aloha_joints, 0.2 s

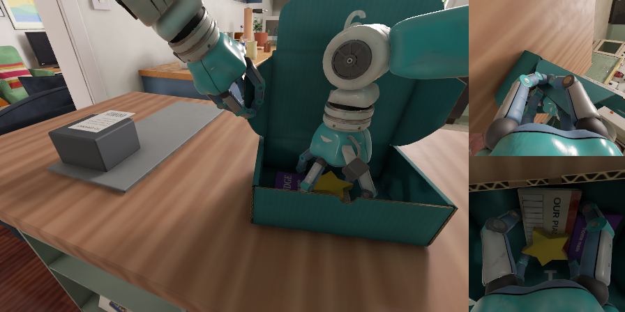R joints 77 15 -82 67 79 -79 16, 483 -24 859, 1 -5 -100, 63 78 -3, 103, tips 0 -52 124, 66 0 124, 0 64 124, -53 0 124. L joints 112 50 -127 119 29 -28 -32, 499 127 988, 55 -36 -75, 83 30 46, 2, tips 0 7 123, 7 0 122, 0 -8 124, -7 0 122. Torso joints 489. Base. Head 20 31. Camera 161 31 1105, 80 29 -52, 34 -94 0
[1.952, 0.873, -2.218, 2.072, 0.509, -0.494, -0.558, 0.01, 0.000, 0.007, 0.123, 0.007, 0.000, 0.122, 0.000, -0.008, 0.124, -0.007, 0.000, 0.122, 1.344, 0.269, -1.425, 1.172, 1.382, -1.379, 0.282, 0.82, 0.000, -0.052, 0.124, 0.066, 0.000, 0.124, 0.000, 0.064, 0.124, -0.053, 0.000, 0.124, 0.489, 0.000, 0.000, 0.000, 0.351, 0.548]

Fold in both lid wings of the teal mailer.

[1.945, 0.880, -2.212, 2.074, 0.501, -0.492, -0.554, 0.00, 0.000, -0.013, 0.109, -0.029, -0.003, 0.081, -0.001, 0.022, 0.102, 0.030, -0.002, 0.075, 1.346, 0.269, -1.423, 1.170, 1.383, -1.381, 0.280, 0.70, 0.000, -0.048, 0.124, 0.048, 0.001, 0.127, 0.000, 0.047, 0.126, -0.037, 0.001, 0.123, 0.489, 0.000, 0.000, 0.000, 0.350, 0.548]
